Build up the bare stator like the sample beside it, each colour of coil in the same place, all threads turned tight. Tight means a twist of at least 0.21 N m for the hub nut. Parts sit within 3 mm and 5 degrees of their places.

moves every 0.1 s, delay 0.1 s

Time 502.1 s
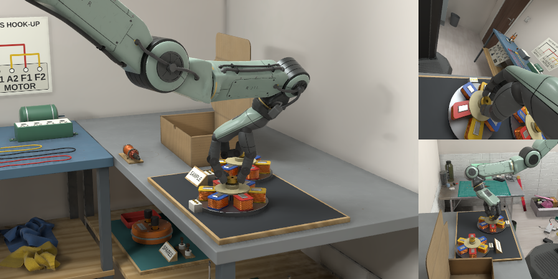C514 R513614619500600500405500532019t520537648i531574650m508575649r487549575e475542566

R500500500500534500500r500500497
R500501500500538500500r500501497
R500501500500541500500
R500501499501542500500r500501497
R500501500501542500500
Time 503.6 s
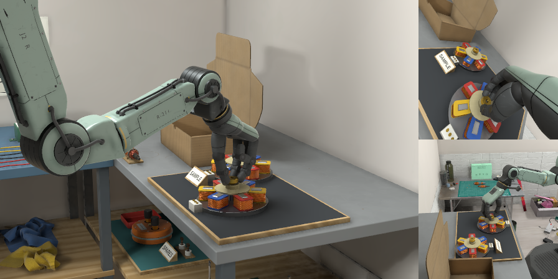C514 R512614619500600500573500569019t520537648i531574650m508575649r487551567e432574538

R500501500499531500500
R500501500500531500500
R500501500500531500500
R500501500499532500500
R501501499499534500500
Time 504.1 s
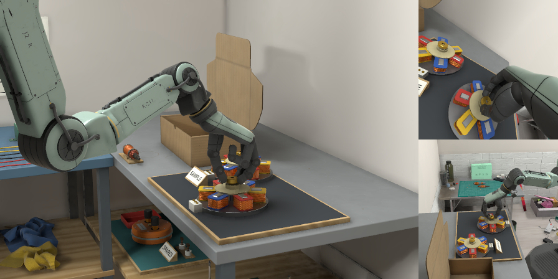C514 R512614619500600500599500511019t520537648i531574650m508575649r487551567e430573545

R501501500500536500500
R500501500500538501500
R500501499500540501500
R501501499499542501500
R501500500499539501500
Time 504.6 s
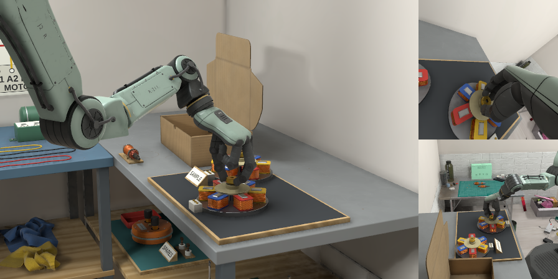C514 R512615619500600501585500448019t518537648i532574650m508575649r487551567e436568558

R500500500499531500500t505514496r499501500
R500499500500520500500t504508498i499496499m500496498r500501500
R501499499500507501500t502501500i500499500m500499500r501500500
R501499499500498501500t501499500i500501500m500500499r501499500
R501499500500493500500m500501500r500499500
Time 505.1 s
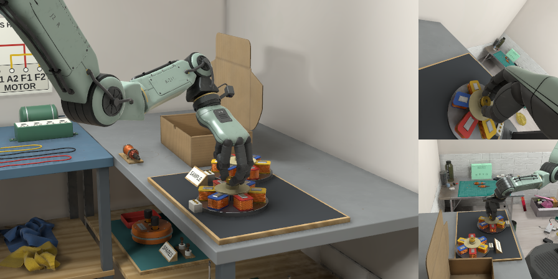C514 R513614619500600500559500419021t516535648i532574650m508575650r487551567e444560570

R501500501500490500500t501500500i500501500
R501501501500487500500t501500500i500501500m500502500
R501500501500482500500t501497500i500504500m500504500
R500500500500474500500t502494500i500507500m500508500r500499505
R499500500501468500500t503494500i499506500m500506500r500498507
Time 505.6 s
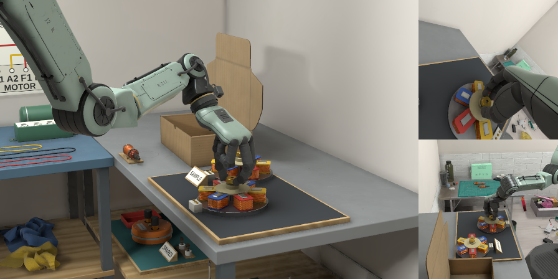C514 R513614619499600499578500438026t517532648i532578650m508578649r487550568e440563565

R499500500501466499500t502497500i499504500r500498509
R499500500501466499500t501500500r500499507
R499501500500466500500r500500505
R500500500500468500500t501503500i500498500m500498500r500500503
R500500499501473500500t501506500i500494500m500495500
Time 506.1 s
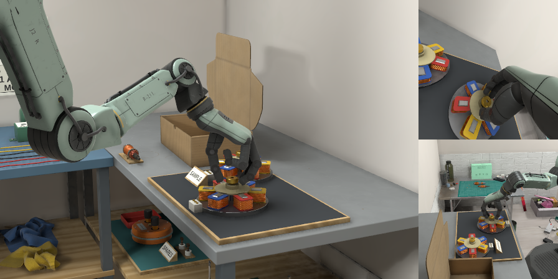C514 R513614619500600499600500503034t519529648i531583650m508583649r487548579e431572547

R500500499501480500500t500509500i500491500m500491500
R500500500501486500500t500509500i500495500m500496500
R500500501501491500500t500502500i500495500m500496500
Ri500499500m499500500
Rt501506498i499497499m500497499r500500498
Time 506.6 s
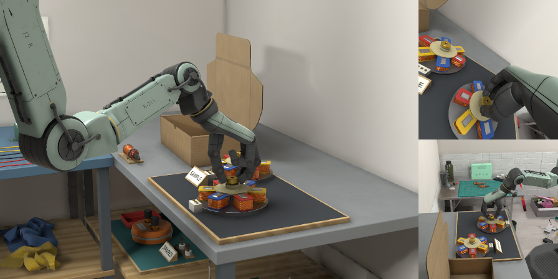C514 R513614619500600500596500527022t519535649i531575650m508576650r487548580e430574543

Rt501512497i499495498m500495498r500500496
Rt501514496i499494498m500494498
R500500500500504500500t502519495i499492498m499491497r500500496
R500500500500515500500t502524492i498489497m499489496r500500497
R501500500500525500500t503524492i498489496m499488495r500500497
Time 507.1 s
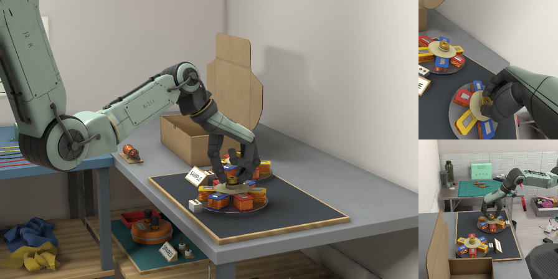C514 R512614619500600500598500522019t519537648i531574650m508575649r487548575e430574543

R501500500500532500500t504526492i498487496m500486495r500501497
R501500499499536500500t506526491r500501497
R501500499499539500500t508526491r500501497
R501500499499541500500t510526491m499486494r500501497
R501500499499541501500
